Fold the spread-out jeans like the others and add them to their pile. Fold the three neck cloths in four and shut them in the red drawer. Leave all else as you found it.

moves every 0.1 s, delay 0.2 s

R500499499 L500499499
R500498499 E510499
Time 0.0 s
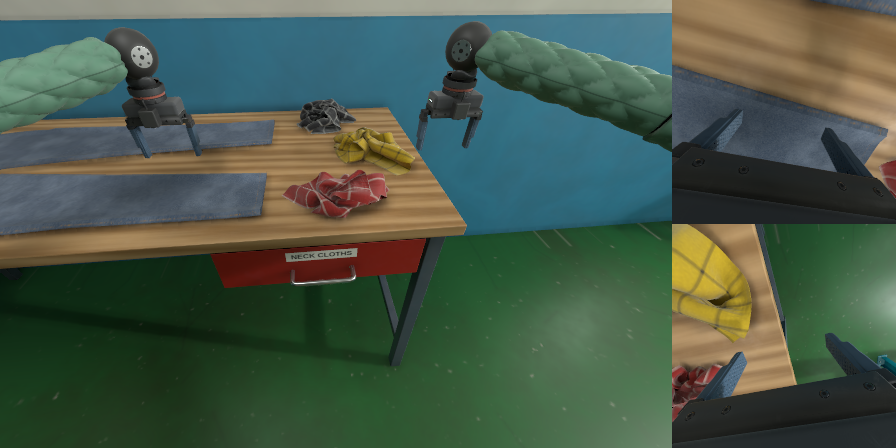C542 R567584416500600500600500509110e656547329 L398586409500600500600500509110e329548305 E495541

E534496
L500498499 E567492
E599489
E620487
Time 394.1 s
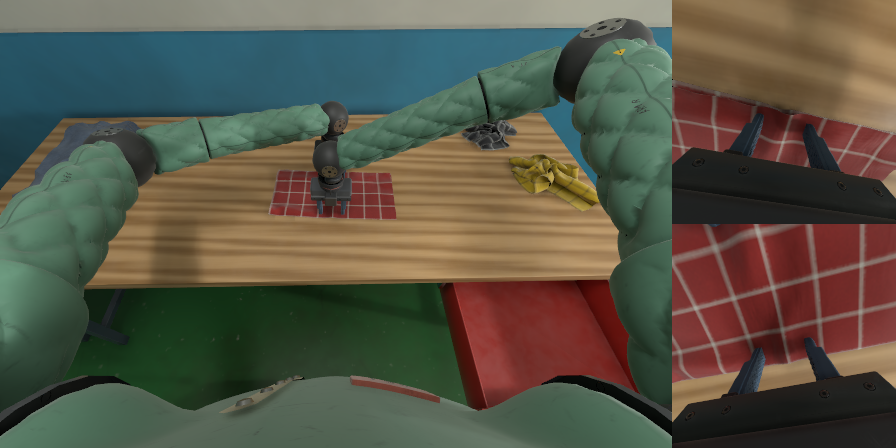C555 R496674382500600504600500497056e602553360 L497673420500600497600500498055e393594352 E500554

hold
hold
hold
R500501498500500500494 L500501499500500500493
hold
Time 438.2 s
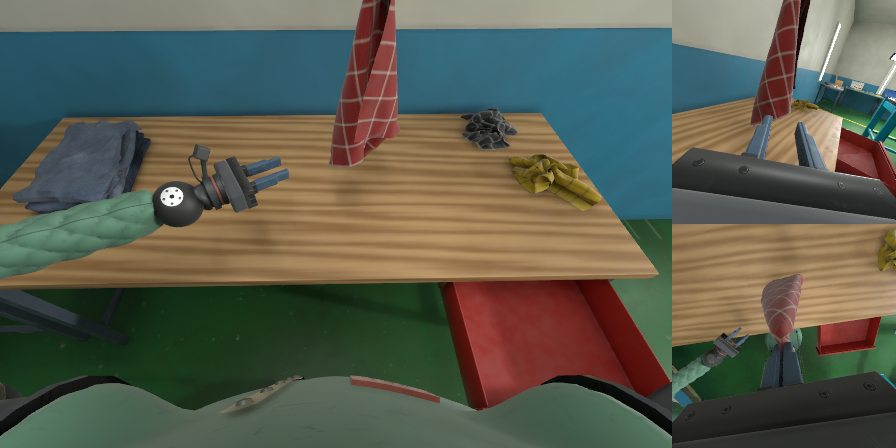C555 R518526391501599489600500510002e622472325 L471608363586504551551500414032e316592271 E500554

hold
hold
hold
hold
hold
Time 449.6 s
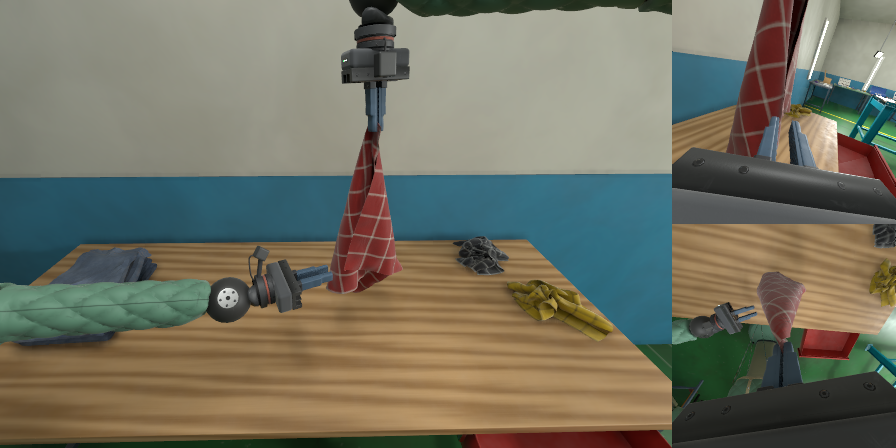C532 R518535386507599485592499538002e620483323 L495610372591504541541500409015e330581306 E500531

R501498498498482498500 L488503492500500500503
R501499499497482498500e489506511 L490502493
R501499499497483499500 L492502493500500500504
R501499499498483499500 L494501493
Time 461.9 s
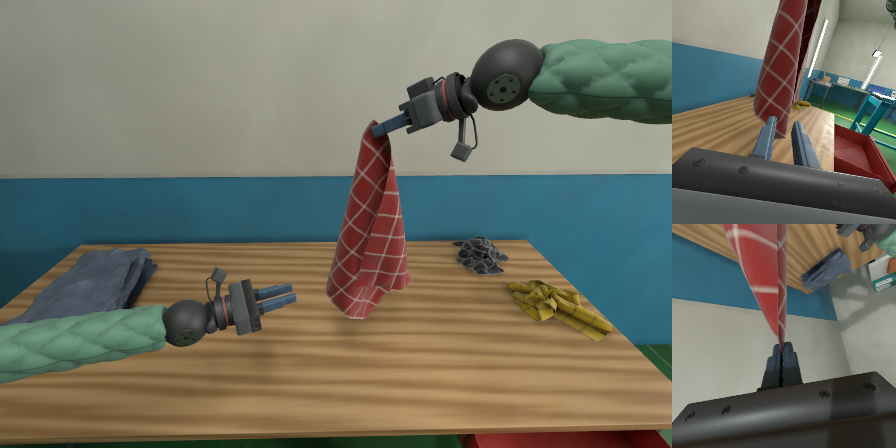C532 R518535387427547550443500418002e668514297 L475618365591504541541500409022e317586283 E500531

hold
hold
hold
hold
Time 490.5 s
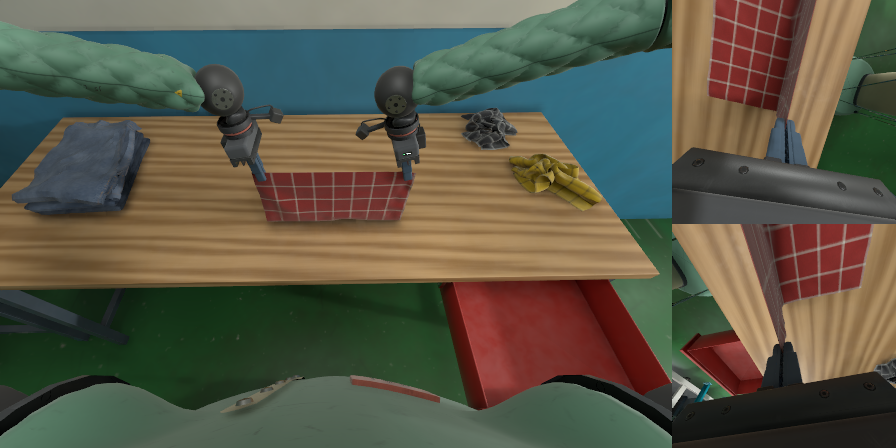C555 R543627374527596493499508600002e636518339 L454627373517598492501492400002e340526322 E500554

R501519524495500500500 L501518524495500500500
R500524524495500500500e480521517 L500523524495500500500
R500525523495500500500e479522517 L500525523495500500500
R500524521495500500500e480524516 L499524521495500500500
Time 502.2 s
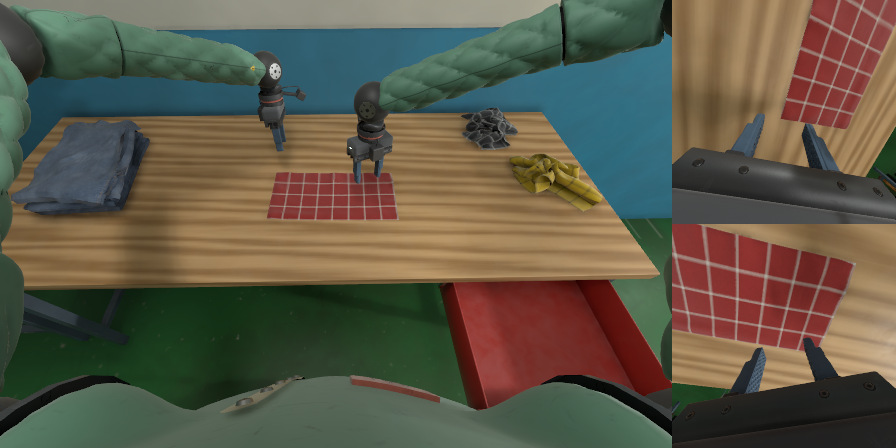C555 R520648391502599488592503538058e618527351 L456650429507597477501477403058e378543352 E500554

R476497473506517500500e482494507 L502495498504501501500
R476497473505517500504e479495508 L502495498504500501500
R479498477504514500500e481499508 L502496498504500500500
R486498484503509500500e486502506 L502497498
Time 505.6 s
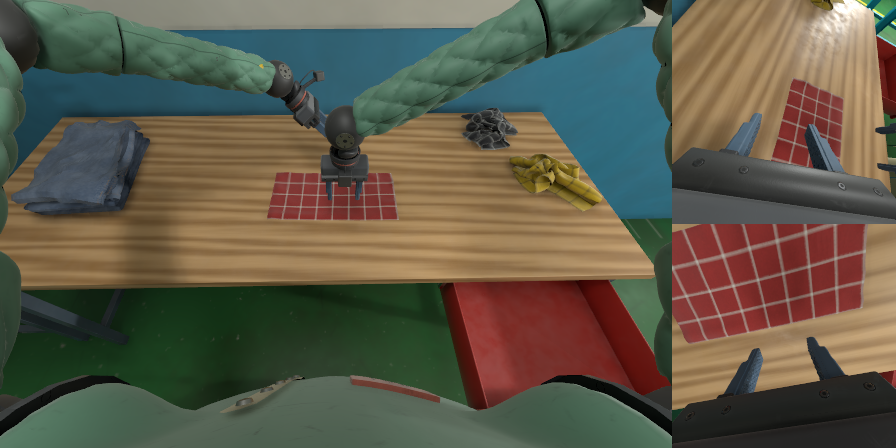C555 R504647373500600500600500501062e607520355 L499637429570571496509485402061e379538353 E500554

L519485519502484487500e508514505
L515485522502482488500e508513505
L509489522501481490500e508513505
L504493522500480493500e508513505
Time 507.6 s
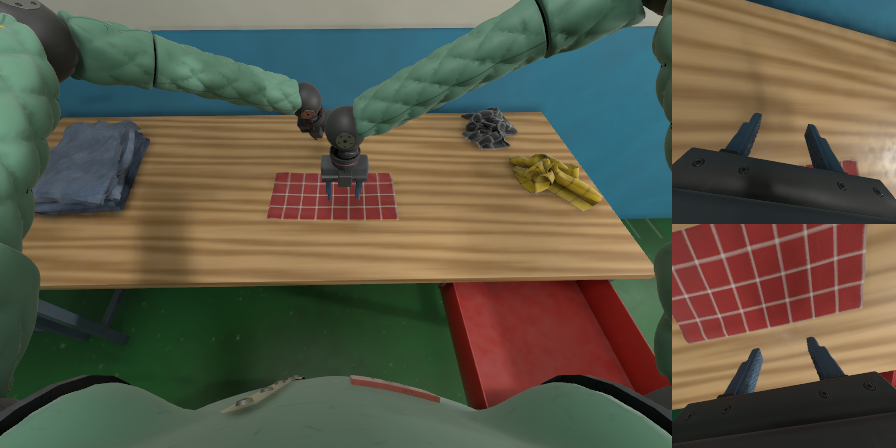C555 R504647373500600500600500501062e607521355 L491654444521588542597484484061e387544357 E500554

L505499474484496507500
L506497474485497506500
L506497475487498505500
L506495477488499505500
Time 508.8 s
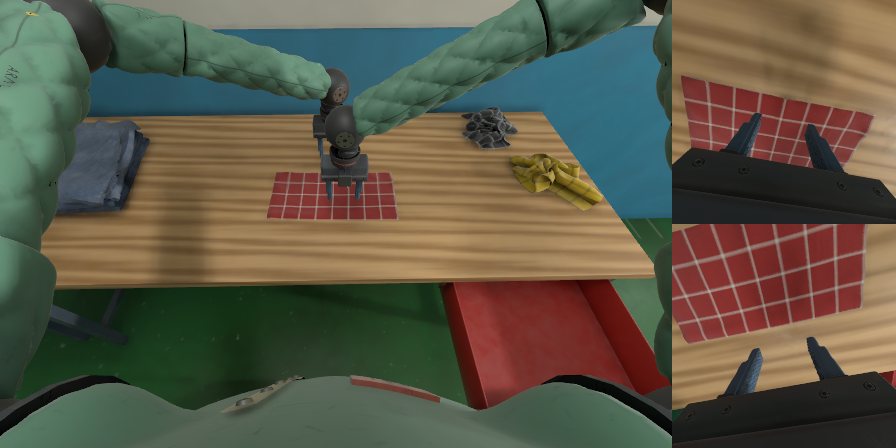C555 R504647373500600500600500501062e607520355 L497652419500600495600500497061e399542361 E500554

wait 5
L499499499
hold
hold
hold
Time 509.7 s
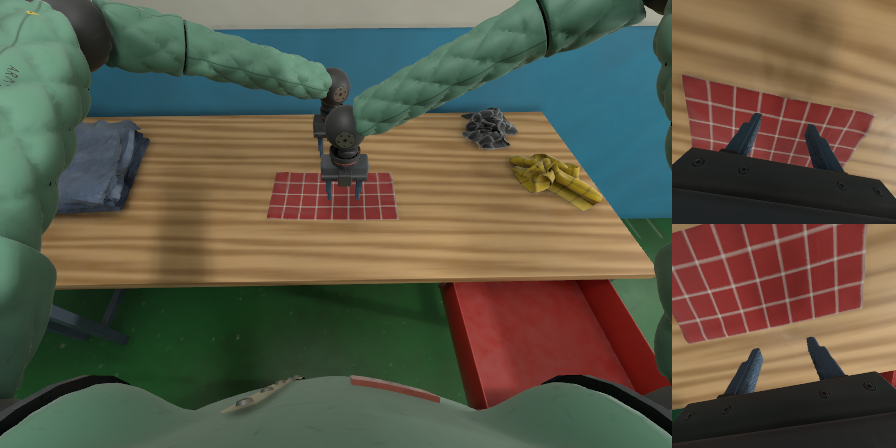C555 R504647373500600500600500501062e607520355 L497652419500600495600500497061e400541361 E500554

R498503500 L500501498
R496508502 L500505497
R493513504500501500500 L500509497
R491517506 L501511497
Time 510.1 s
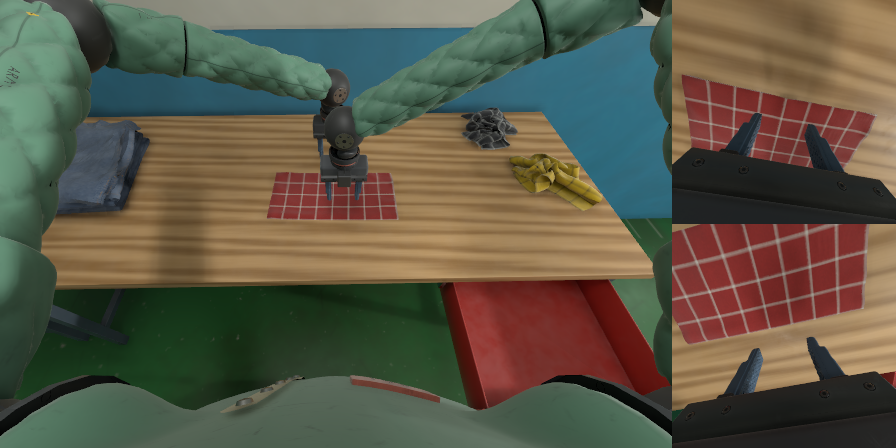C555 R503648374500600500600500501062e606521355 L497653419500600495600500497061e399542361 E500554

R491519506500501500500 L501513497499500500500
R491518506501501500500 L500513497
R491518505501501500500e492528507 L500512496e508514504
R491518505e496536506 L500511496e507512503
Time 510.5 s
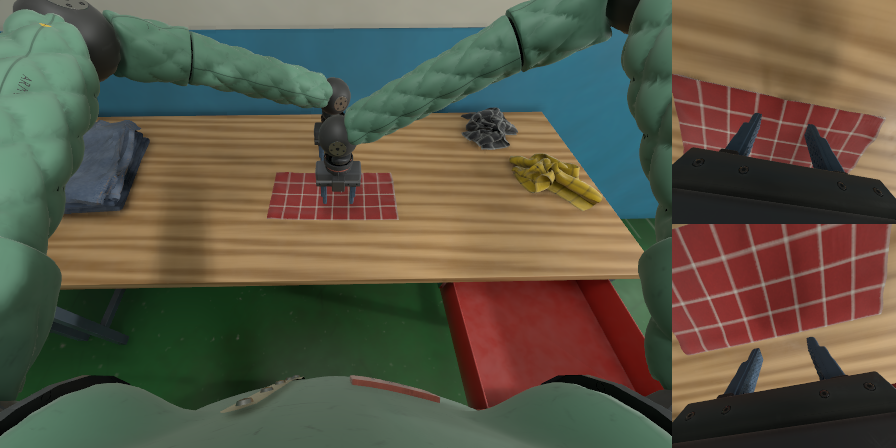C555 R500656377500600500600500499062e602527358 L497659418500600494600500497061e401545361 E500554

R494514504500501500500e498531504 L500509497e507514501
R496510503e494520504 L500507498e507512503
R497504501
hold
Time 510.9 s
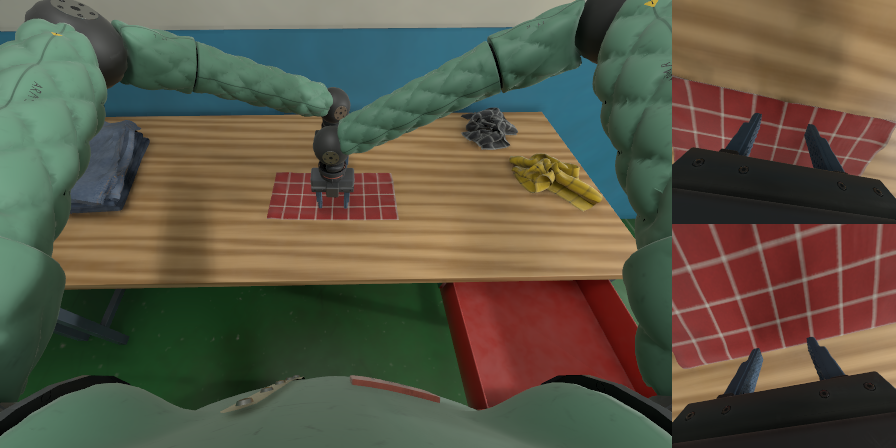C555 R497663379500600500600500498062e600537360 L497664417500600494600500497061e401548362 E500554

R500499499 L500499498
hold
hold
hold
R500506499 L500506499
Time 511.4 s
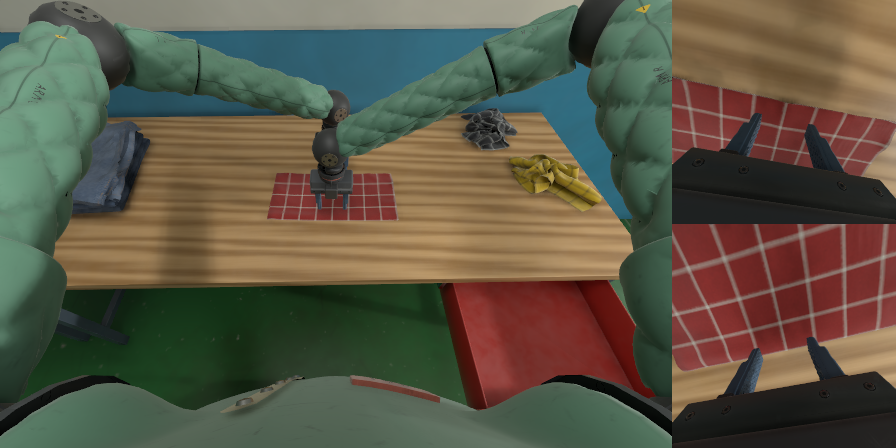C555 R496665380500600500600500498062e599539360 L497665417500600494600500497061e402549362 E500554

R501513499 L500513499
R501515499 L500514498
R500512499 L501510499
R500510498 L500508499
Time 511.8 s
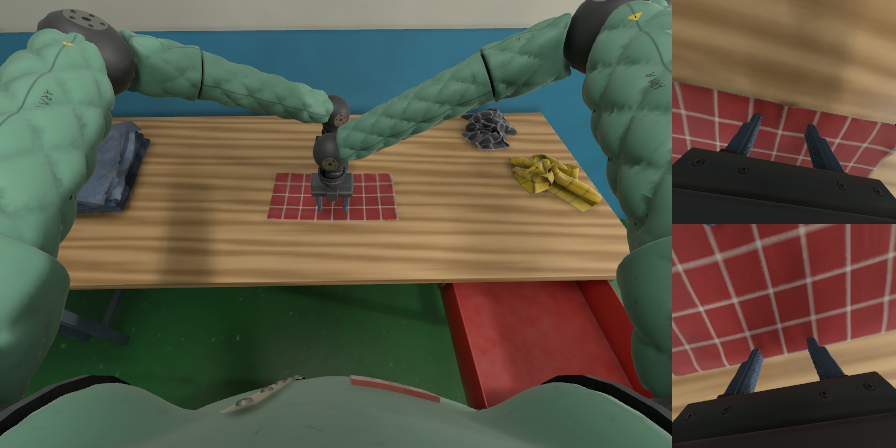C555 R496669380500600500600500498062e599542361 L497670417500600494600500497061e403551362 E500554

R500507498 L500506499
R500504499 L500504499
R500503499e497507501 L500503498
R500502499e495506501 L500502499e507507501
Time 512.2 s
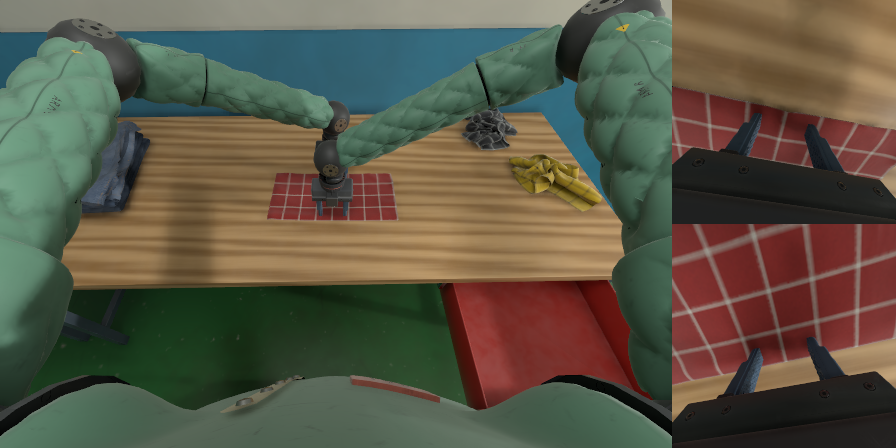C555 R496673379500600500600500498062e598545361 L497673417500600494600500497061e403554362 E500554

R500501499500501500500e498505501
L500503499
R500501499500500500500
hold
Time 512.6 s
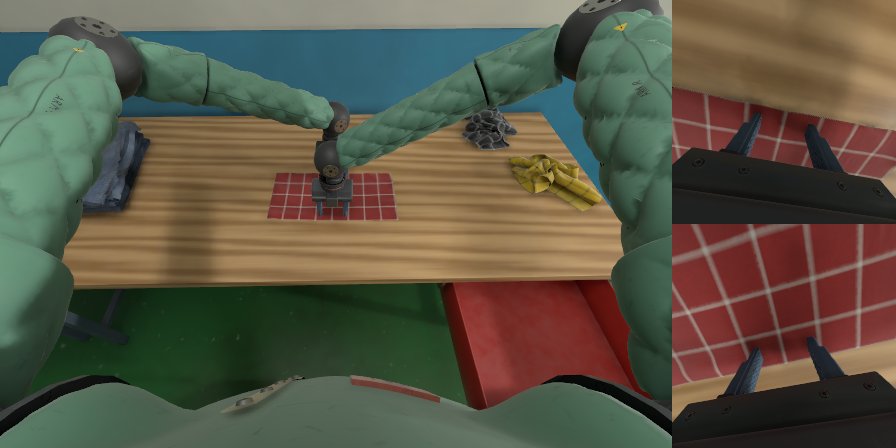C555 R496674380500600500600500497062e598545362 L497674417500600494600500497061e404554363 E500554

R500501499500500500493 L500503498500500500494
hold
hold
hold
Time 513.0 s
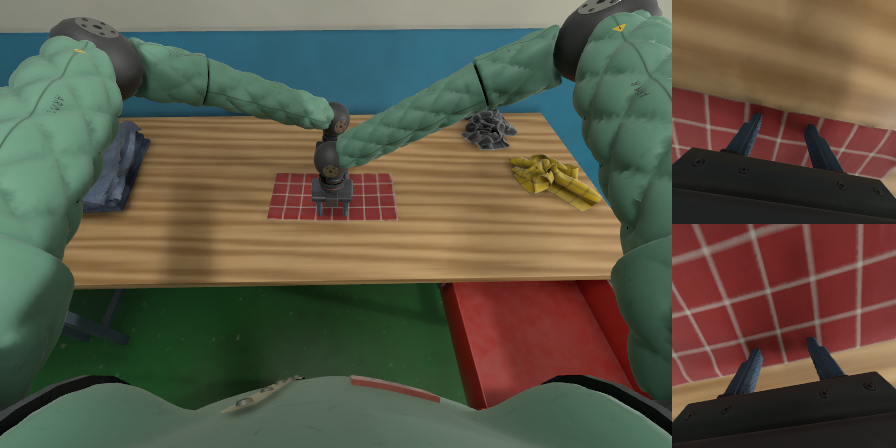C555 R496674380500600500600500497056e597545362 L497674418500600495600500497055e404554363 E500554

R500501499500500500494 L499502498500500500493
hold
R501501499500500500493 L499502498499500500494
hold
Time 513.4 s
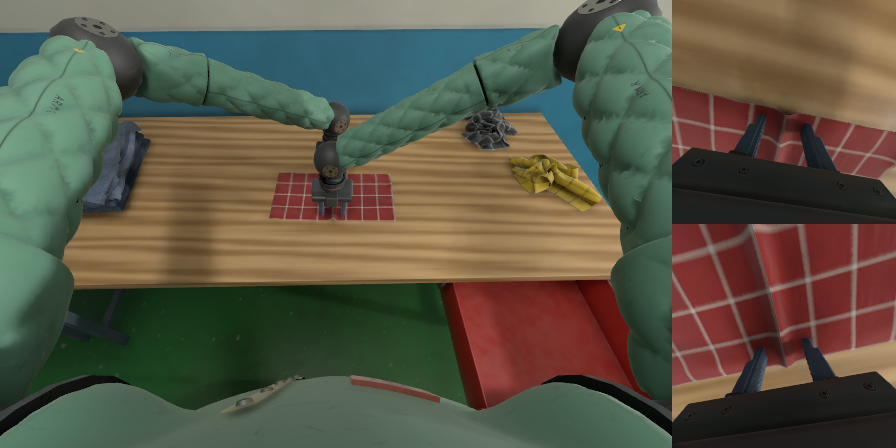C555 R496674380500600500600500497050e597545362 L497674418500600495600500497049e404554363 E500554

R500501499500500500494 L500502498500500500493
hold
R501501498500500500493 L499502498500500500494
hold
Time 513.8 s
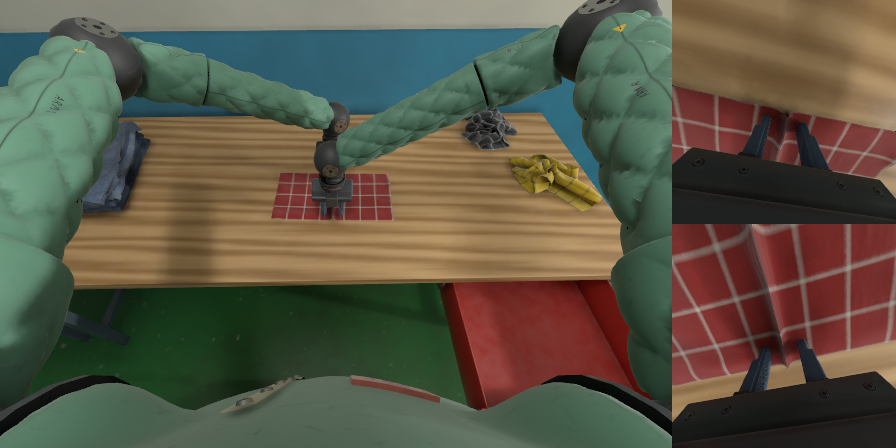C555 R496674380500600500600500497037e597545362 L498674418500600495600500498037e404554363 E500554

hold
R500501499500500500494 L500502498499500500493
hold
R500501499500500500493 L500502498500500500494
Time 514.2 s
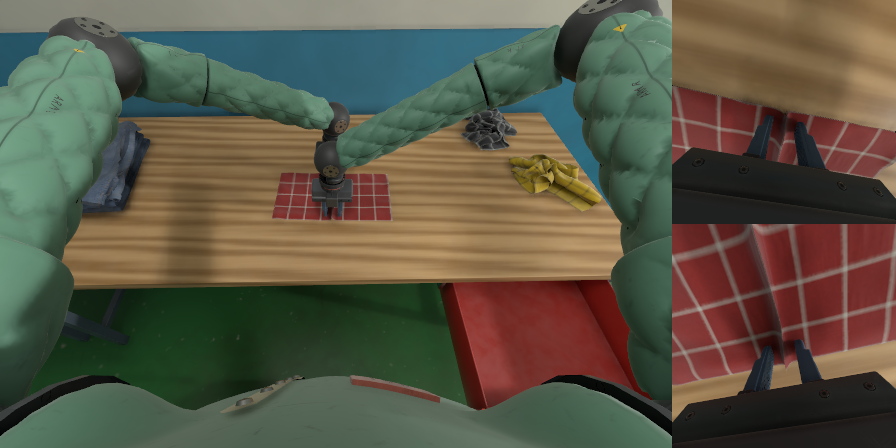C555 R496674380500600500600500497025e598545362 L497674418500600495600500498025e404554363 E500554

hold
R501501498500500500493 L499502498500500500492
hold
hold
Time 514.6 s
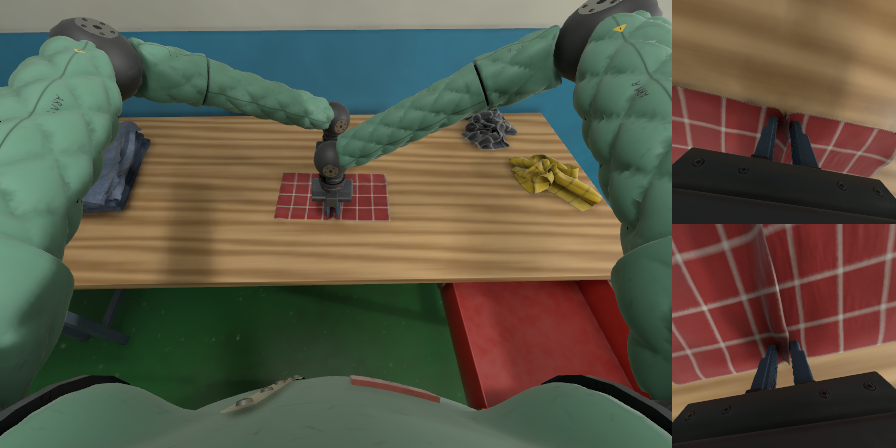C555 R496674380500600500600500497013e597545362 L498674418500600495600500498013e404554363 E500554

R501501499500500500494 L499502498500500500494
R501501499500500500494 L499502498500500500494
hold
hold
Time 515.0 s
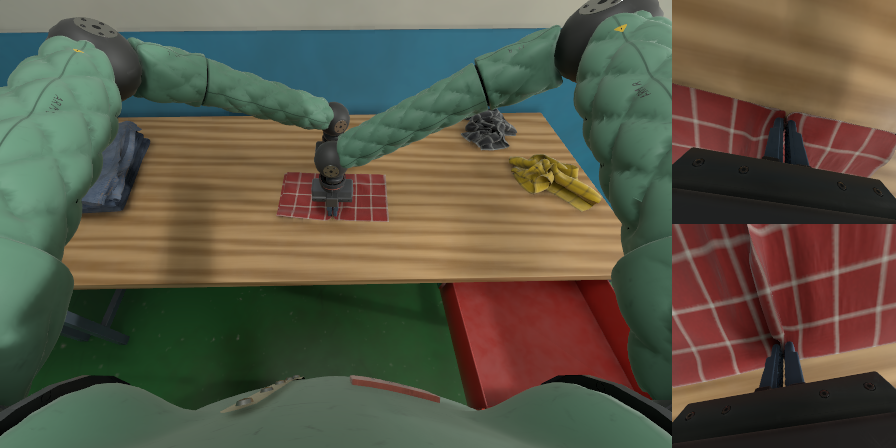C555 R496674380499600500600501497005e598545362 L497674417500600495600500498004e404554363 E500554

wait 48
R500499498 L499500499
R500497498 L499498499
R500493499 L500494498499500500495
R500489499 L500490498
R500487498 L500487499
R500487498 L500486499
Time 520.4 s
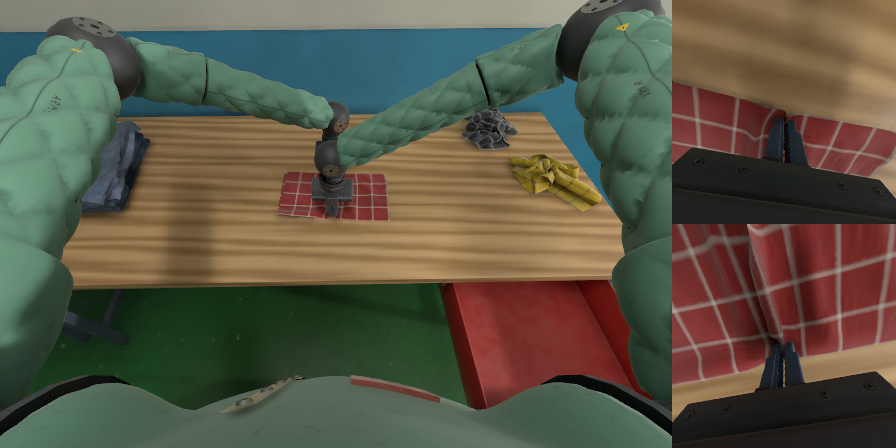C555 R496673380499600500600501497005e598545361 L497673417500600494600500498004e403554362 E500554

R500487498 L500486499
R500486499e499496500 L500486499
R500485500 L500484499
R500483499 L499483499
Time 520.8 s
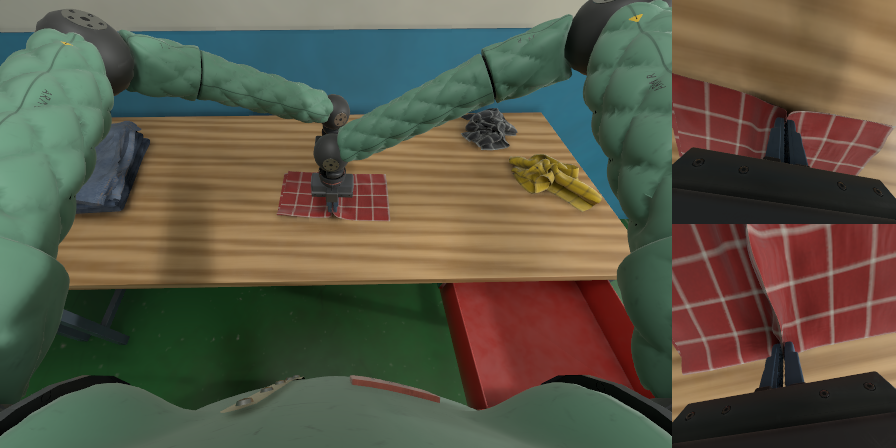C555 R496668379500600500600500497005e600542360 L497668417500600494600500498003e402551362 E500554

R500481499e501501499 L499481499e503495501
R500480499e501494499 L500480499
R501480498e500491499 L501478499
R500478499 L500478498
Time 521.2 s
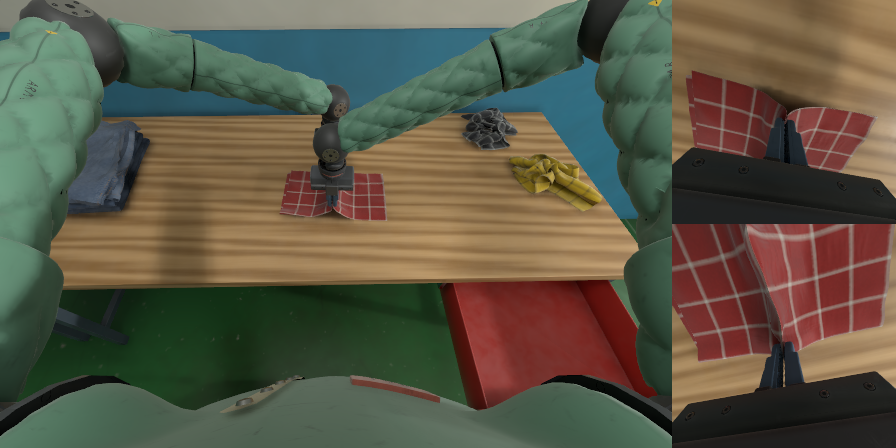C555 R496662380499600500600501497005e601537359 L497662417500600494600499498003e401546361 E500554

R500479499 L499479499
R499478499 L500477500
R500478499 L500478499
R500479499 L500478499
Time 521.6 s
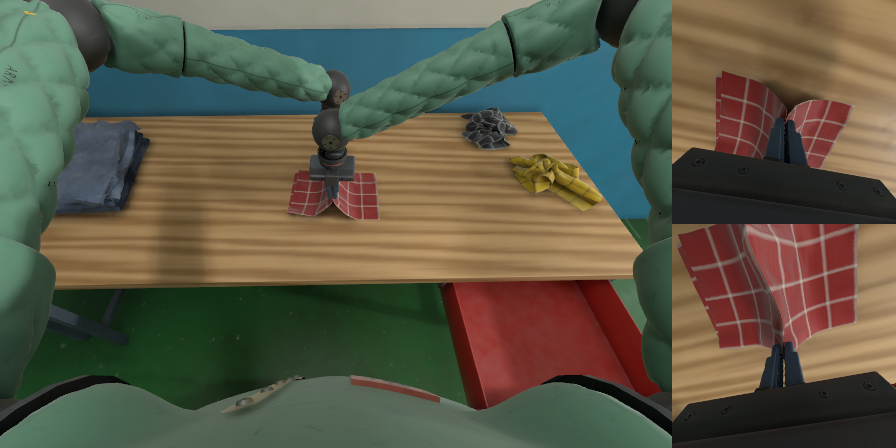C555 R496651380499600500600501497005e603531358 L497651417500600494600500498003e399541361 E500554

R500478499e500492498 L500477499e503493501
R501478499e500491498 L500477499
R501478498 L501478499
R501477499 L501478499
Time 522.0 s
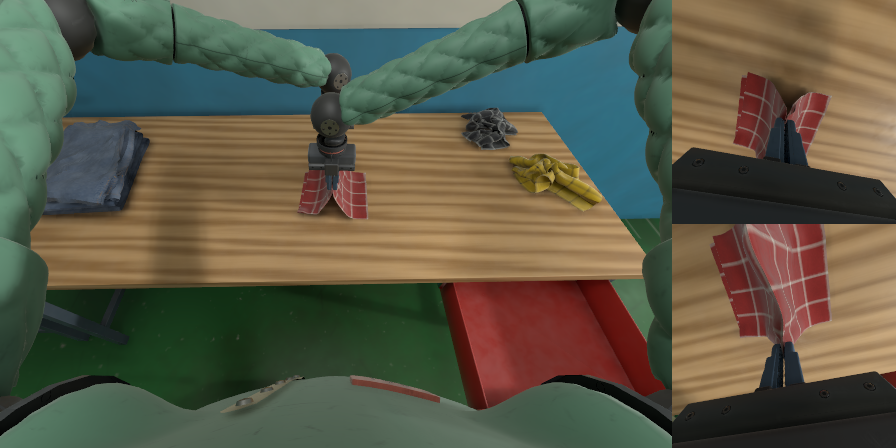C555 R496642380499600500600501497005e605525357 L497642417500600494600499498003e397535360 E500554

R501478499 L501478499
R502478499 L502477499
R502476499e503492497 L502476499
R502477499e500493498 L502477499
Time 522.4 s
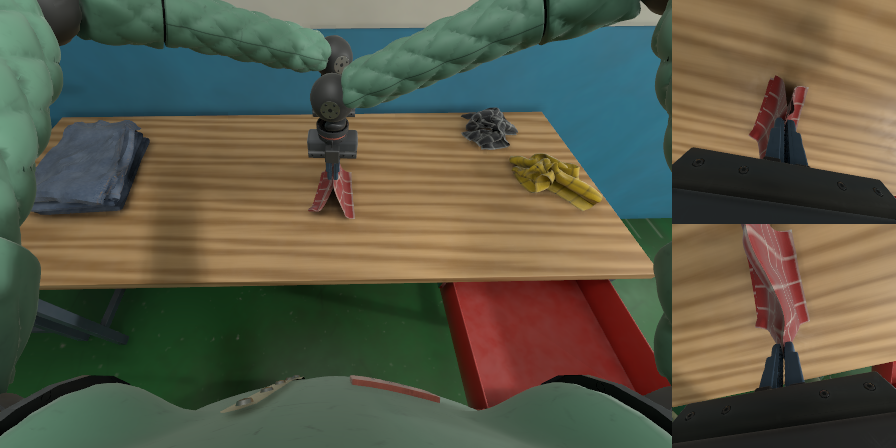C555 R497633380499600500600501497005e607520355 L498633417500600494600500498003e396531359 E500554

R501482499e501496499 L502481499
R501487499 L502487498
R501493498 L501493499
hold
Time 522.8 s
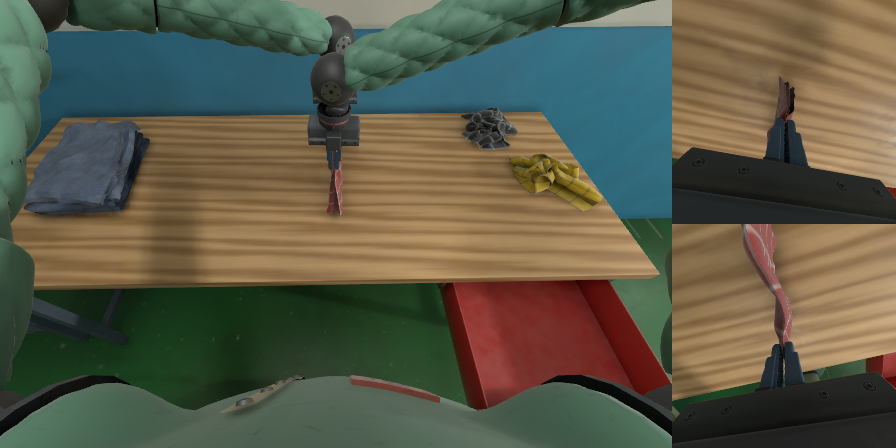C555 R498624380499600500600501497005e609515353 L498624417500600494600500498003e396526358 E500554

L500498499
hold
hold
hold
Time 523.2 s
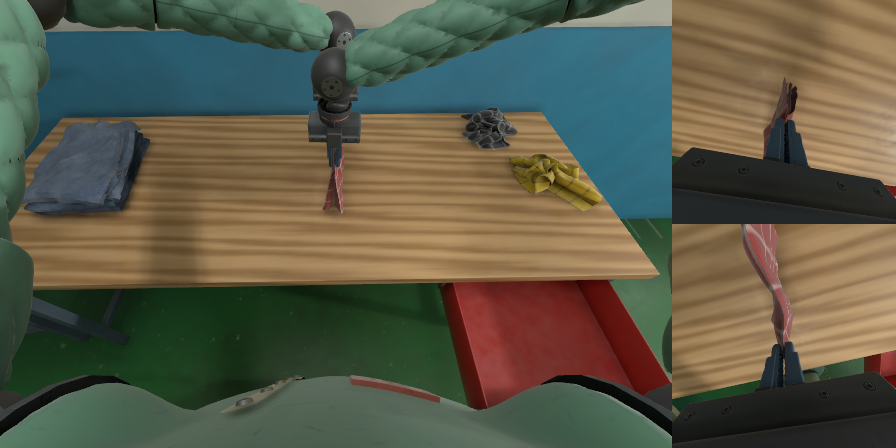C555 R498623380499600500600501497005e609514352 L499623417500600494600500498003e396526358 E500554

R500498499
hold
hold
hold
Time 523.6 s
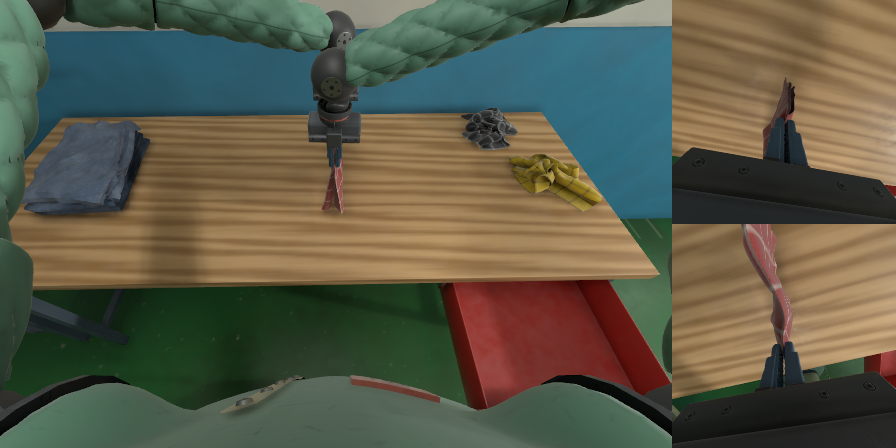C555 R498623380500600500600500497005e610514352 L499622417500600494600500498003e396526358 E500554

hold
hold
hold
hold
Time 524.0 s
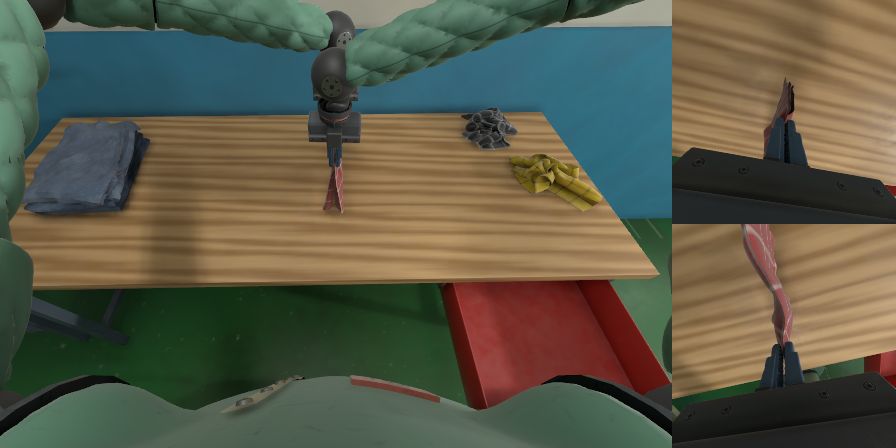C555 R498623380500600500600501497005e610514352 L499623417500600494600500498003e396526358 E500554

hold
hold
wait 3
R505499498500497500500 L502498498500498500500
R511498498500495500500 L505498498500495500500
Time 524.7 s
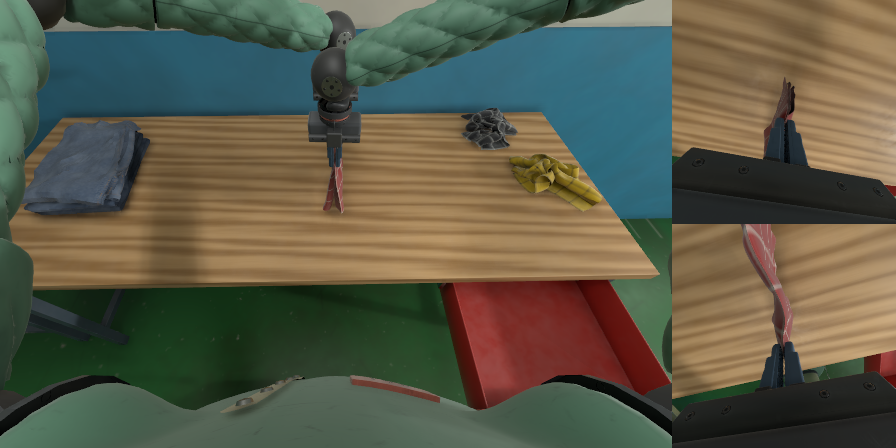C555 R498623380499600500600501497005e610514352 L499623417500600494600500498003e396526358 E500554

R519498497500492500500 L509498497501492500500
R524498497500490500500 L512498496501491500500e515502505
R526498497500490500500 L513497495500490500500
R527498497500490500500e519504491 L513497495500489500500
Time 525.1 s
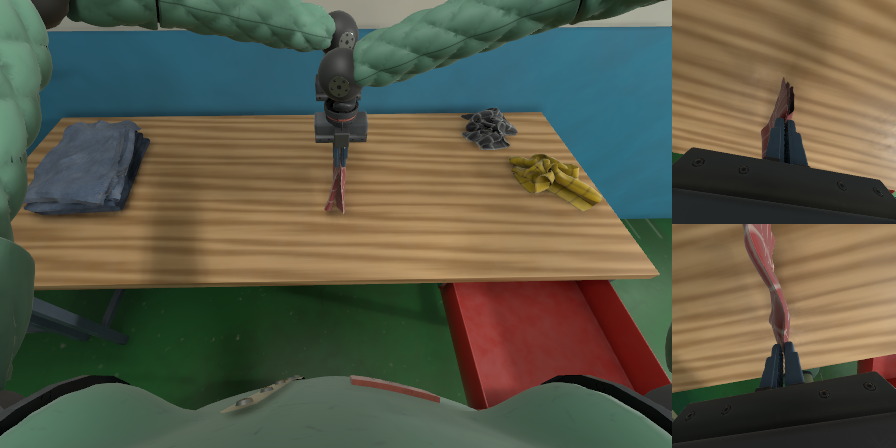C555 R503623379500600500600500505005e615515350 L501622417501600494600499505003e397525358 E500554

R526498497500489499500 L512498494500489500500
R525497498500489499500 L512498494500489500500
R525498498500489500500 L512498495500489500500
R525498498500489500500 L513498495500489500500
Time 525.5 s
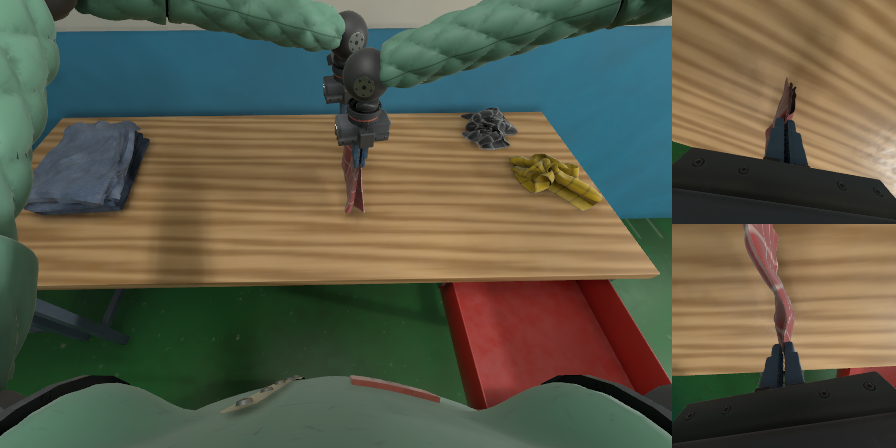C555 R514622378500600500598500521005e624514345 L506622415501600495598500520003e401523359 E500554

R525498499500489500500e519504489 L513498494500489500500
R525498499500489500500 L513498493500489500500
R525498498500490499500 L512498493500489500500e516502504
R525498499500490499500 L513498493500489500500
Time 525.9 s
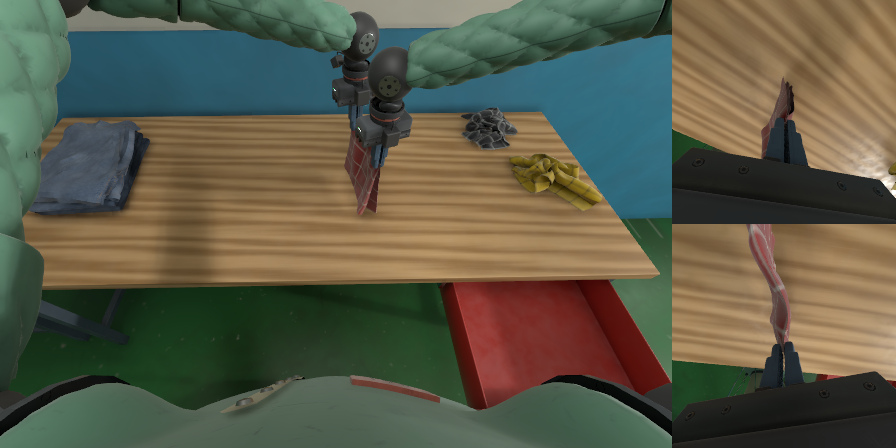C555 R525622378499600500593501537005e634515338 L512622413502600495593500536003e405523360 E500554

R525498500500489500500 L514497492500490500500
R525498500501489500500 L514497492500490500500
R524498499501490500500e516506488 L513498492500489500500
R524498499500490499500e514504489 L513498492500489500500
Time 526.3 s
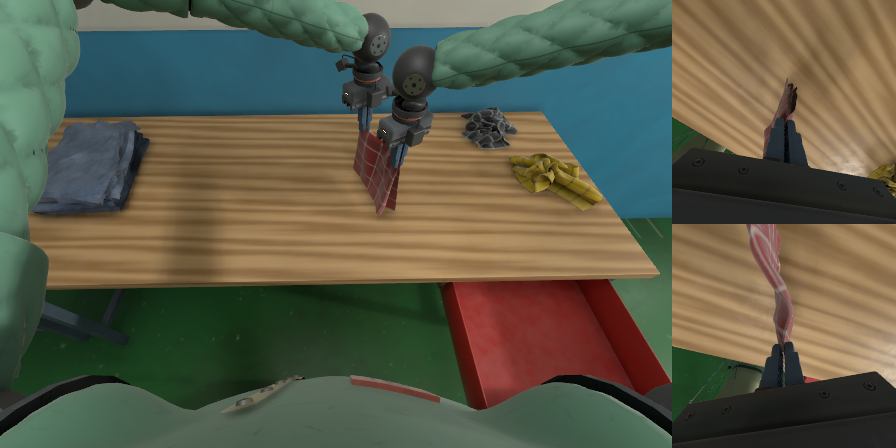C555 R537621378500600500586501552005e644517332 L519621410502600495586501551003e410520361 E500554

R525498500500489499500e515506488 L514498491500489499500
R525499500500489500500e515507487 L514498491500489499500
R525498499500489500500e514506487 L515498490500490500500
R524498499500490499500 L515498490500490500500
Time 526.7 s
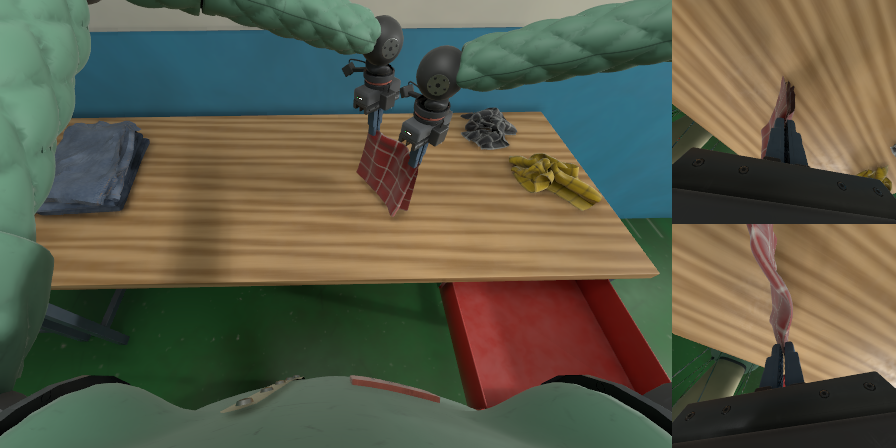C555 R548622379500600500576500565005e652518324 L525621407503600495576501565003e414519362 E500554

R519498500500492499500 L512498492501491500500
R514499500500494500500 L508498494500494500500
L503498496500497500500
R501498499500499500500
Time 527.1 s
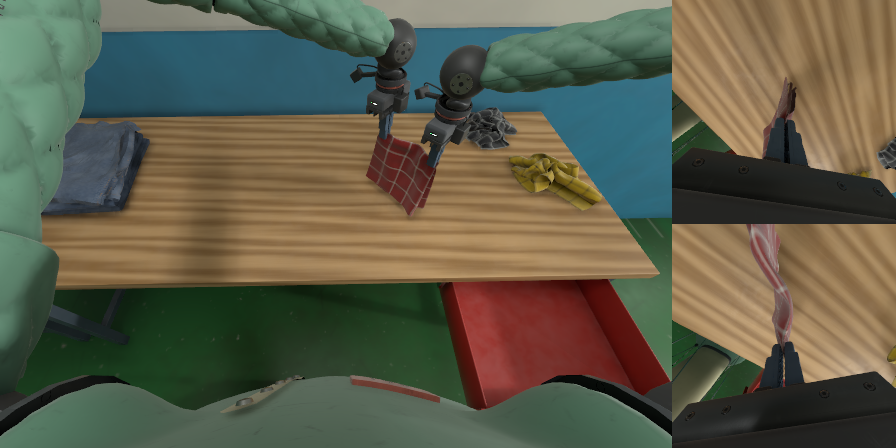C555 R558621379500600500566500575005e658520318 L531621404504600496566500575003e419518362 E500554

R498498499
L499498499
hold
hold
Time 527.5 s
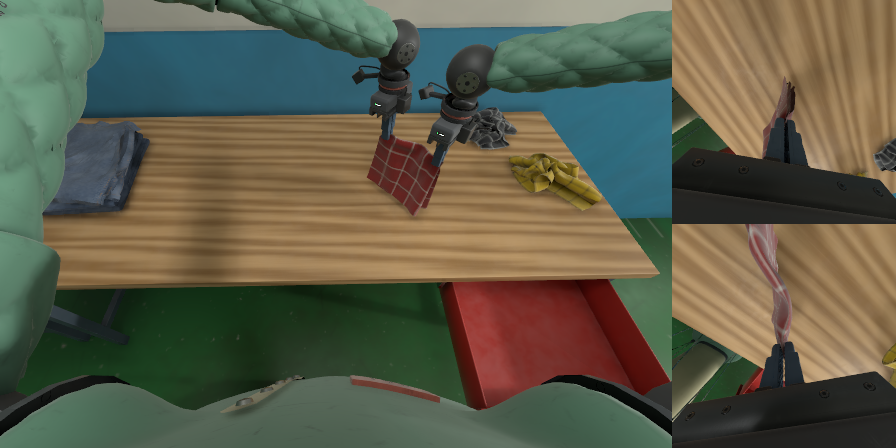C555 R560621379500600500563500577005e660521316 L532621403504600496564500577003e420517362 E500554

hold
R498498499
hold
hold
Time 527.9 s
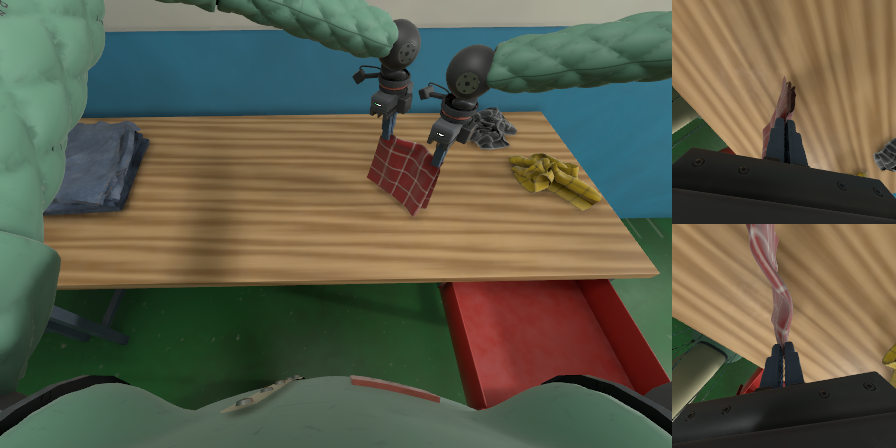C555 R560622379500600500564500577005e660521316 L532621403504600496564500577003e420517362 E500554

hold
hold
hold
hold
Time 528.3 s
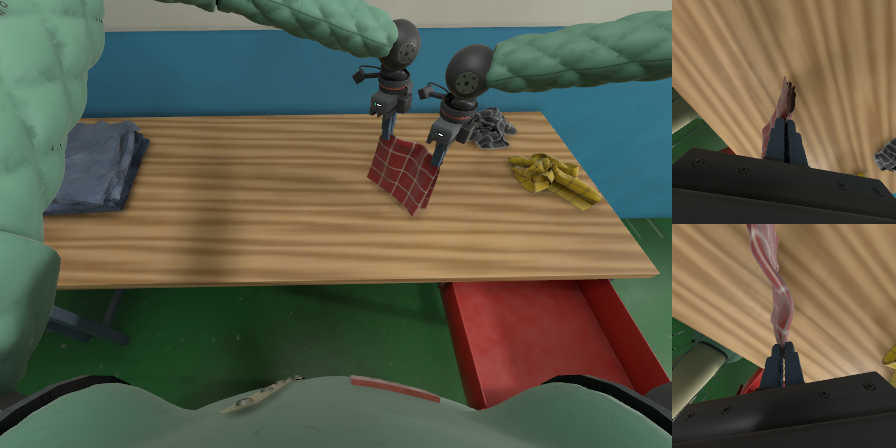C555 R560621379500600500564500577005e660521316 L532621403504600496564500577003e420517362 E500554

hold
hold
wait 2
B500500497
B500500490
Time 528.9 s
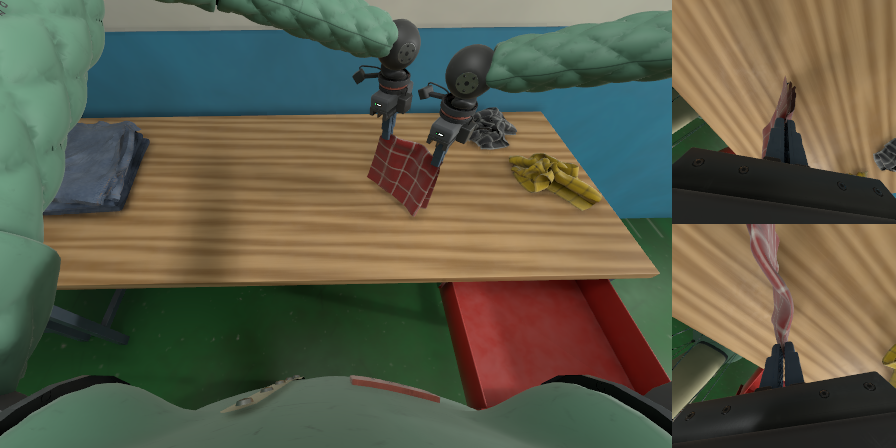C555 R560621379500600500564500577005e660521316 L532621403504600496564500577003e420517362 E500554

B500500480
B500500470
B500500460
B500500451
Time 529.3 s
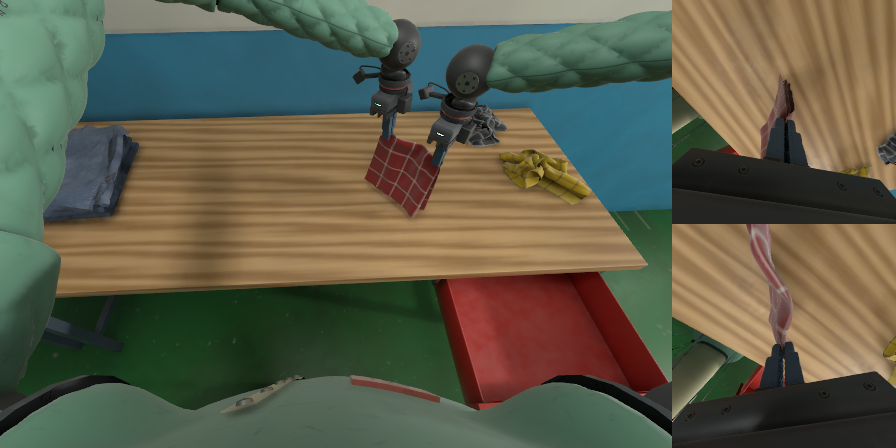C555 R561621379500600500564500577005e660521318 L533621403504600496564500577003e419517361 E500554

B500500443
B500500436
B500500428
B500500425
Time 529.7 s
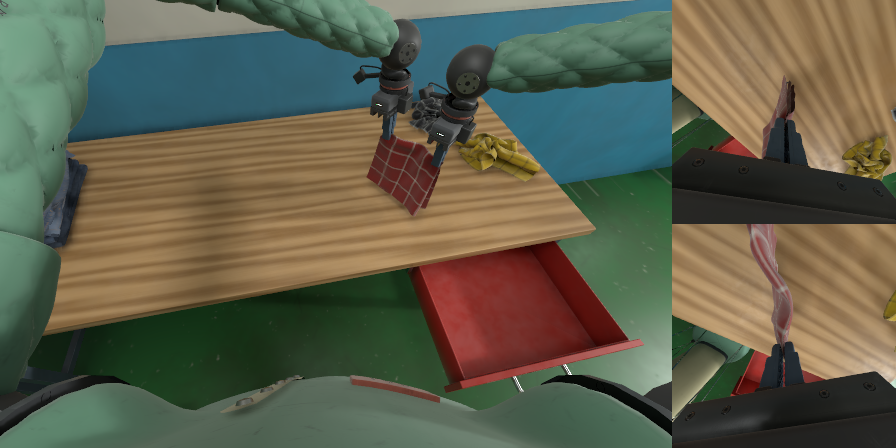C555 R560621379500600500564500577005e658521320 L532621403504600496564501577003e417517360 E500554

B500500422
B500500422
B500500423
B500499422
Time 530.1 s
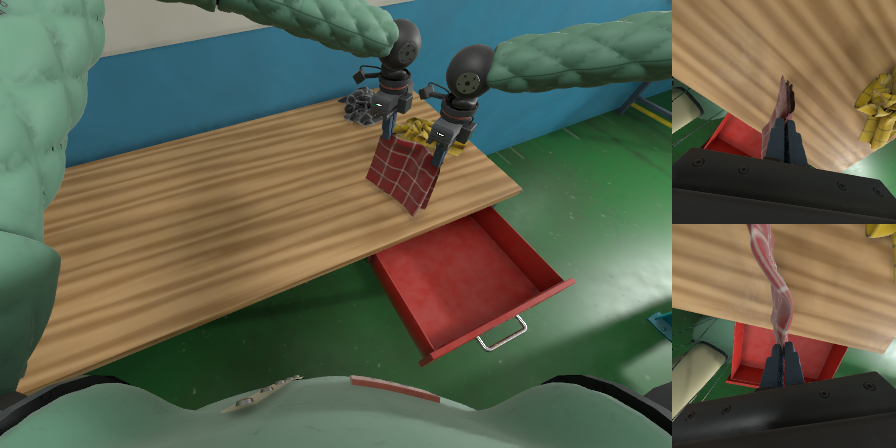C555 R560621379499600500564500577005e657521320 L532621403504600496564501577003e416517360 E500554

B500499428
B500500430
B500500436
B500500445
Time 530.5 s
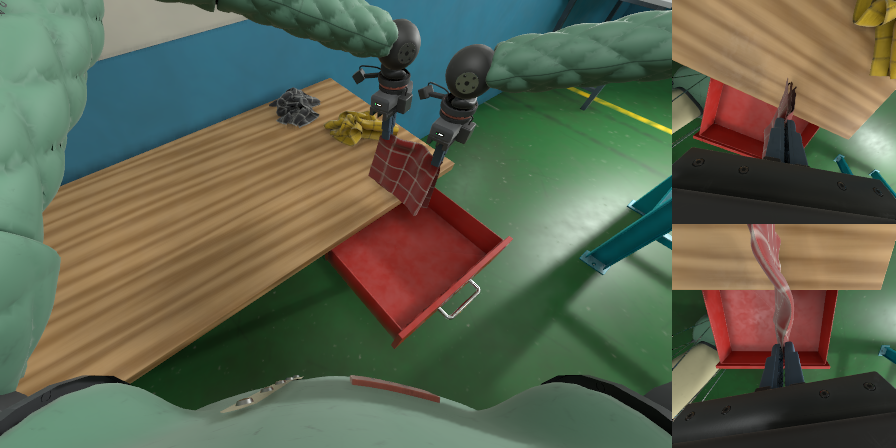C555 R560621379499600500563500577005e657520320 L532621403504600496564501577003e416517360 E500554

B500500454
B500500463
B500500471
B500500482
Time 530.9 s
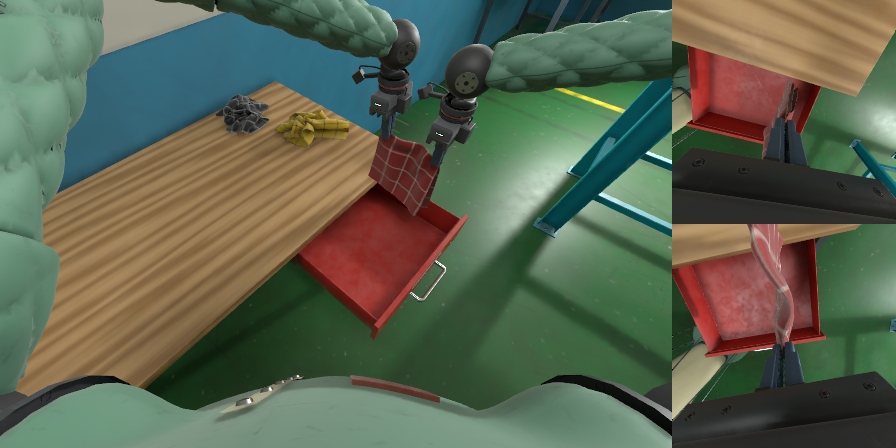C555 R560621379499600500563500577005e658520319 L532621403504600496564501577003e417517361 E500554

hold
hold
hold
hold
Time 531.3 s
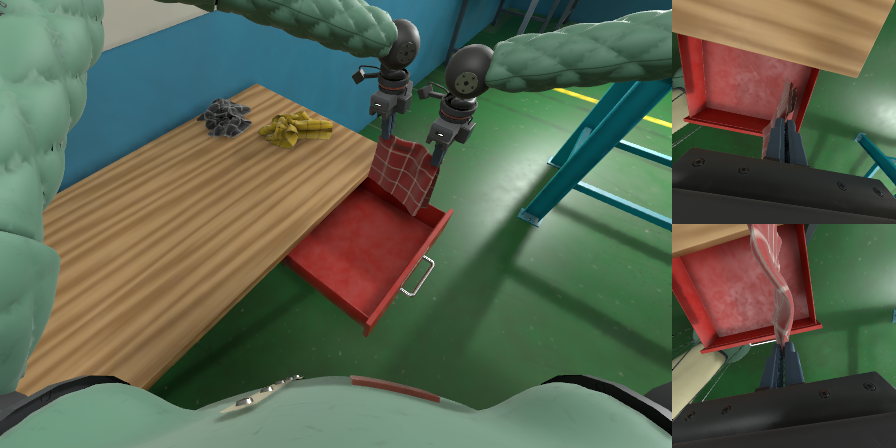C555 R560621379499600500563500577005e659521316 L532621403504600496564501577003e419517362 E500554

hold
hold
hold
hold
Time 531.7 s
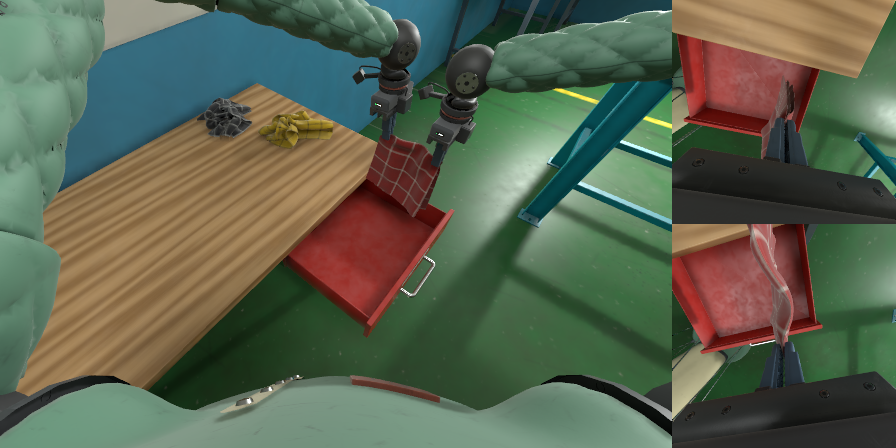C555 R560621379500600500564500577005e660521316 L532621403504600496564500577003e420517362 E500554

hold
hold
hold
hold
